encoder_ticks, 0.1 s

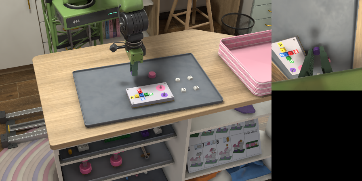R joints 1 38 117 0 26 -80, 759 -17 52, 0 0 -100, -98 20 0, 19. Torso joints 588. Base. Camera 1921 -580 1004, -70 34 -63, 44 90 0
2064,2475,3374,2046,2344,1141,19,588,0,0,2048

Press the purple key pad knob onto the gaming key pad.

2049,2486,3308,2047,2398,1156,0,588,0,0,2048
